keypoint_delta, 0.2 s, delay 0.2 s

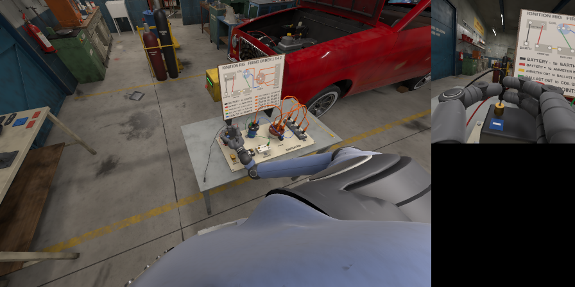R 79 741 710, -41 -9 91, 91 -8 40, 1, tips 0 -14 159, 15 9 161, -15 11 161. Base. Camera 1722, 0 79 61, 100 0 0

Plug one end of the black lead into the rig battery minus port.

R500504500504500502496501498t500514492i500489494m500489494 B500500500
